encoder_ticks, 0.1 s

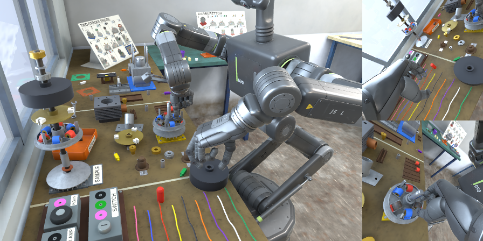R joints 121 -1 -109 82 -54 109 21, 413 -7 95, 0 0 -100, -55 -84 0, 12, tips 15 28 124, 15 66 126, 7 43 74, -10 41 66, -21 39 60. L joints 134 75 -109 97 111 -67 -19, 507 368 175, 0 0 -100, -77 64 0, 34, tips 15 -22 125, 24 -71 126, 6 -71 125, -10 -41 66, -21 -39 60. Torso joints 166. Base. Camera 779 758 555, -39 -78 -50, -90 44 1
3428,2034,811,2987,1439,3293,2286,12,15,28,124,15,66,126,7,43,74,-10,41,66,-21,39,60,3576,2905,808,3156,3316,1286,1828,34,15,-22,125,24,-71,126,6,-71,125,-10,-41,66,-21,-39,60,166,0,0,2048

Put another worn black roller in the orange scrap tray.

3417,2033,805,2989,1430,3282,2288,12,15,28,124,15,66,126,6,43,74,-10,41,66,-21,39,59,3576,2905,808,3157,3316,1286,1828,34,15,-22,125,24,-70,126,6,-70,125,-10,-41,66,-21,-39,60,166,0,0,2048
